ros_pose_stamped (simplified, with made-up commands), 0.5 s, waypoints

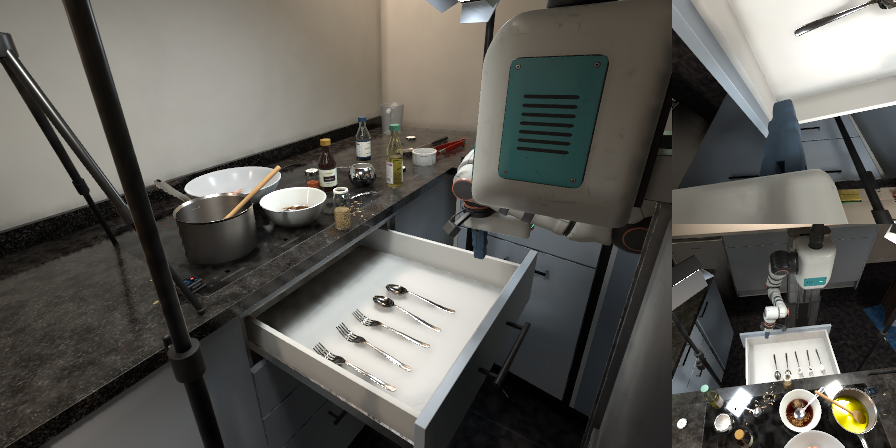R 206 -278 164, -4 -19 -98, 100 -1 -4, 0. Camera -32 482 598, 59 -68 -42, -77 -63 -7
pose: {position: {x: 0.2063, y: -0.2778, z: 0.1643}, orientation: {x: 0.706, y: 0.701, z: -0.080, w: 0.054}}
gripper: {position: 0.0000}

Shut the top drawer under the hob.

pose: {position: {x: 0.0968, y: -0.2633, z: 0.1285}, orientation: {x: 0.705, y: 0.697, z: -0.130, w: -0.004}}
